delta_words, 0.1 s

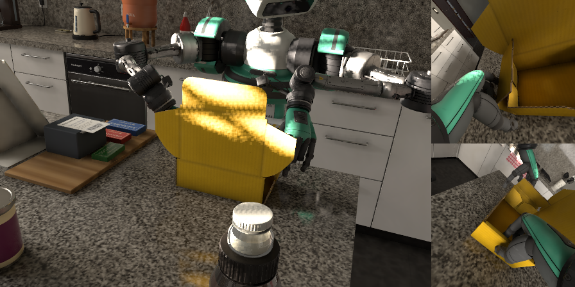R -37 425 889, 7 100 -2, 97 -7 -23, 0, tips 17 34 125, 17 53 124, 7 45 63, -10 43 56, -22 42 50. L 184 414 851, -19 98 -5, -5 4 100, 56, tips 15 2 124, 15 -96 126, 6 -44 74, -10 -40 66, -27 -83 109. Base. Camera 474, 2 40 92, 100 -5 0

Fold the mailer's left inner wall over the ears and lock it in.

R right 1 down 1 tipaway 0t502532486i506473484m500500500r500500500l501499501 L right 1 away 1 ccw 1 tipleft 1 open 1t500500500i500501500m500500500r500500500l500500500 B500500500
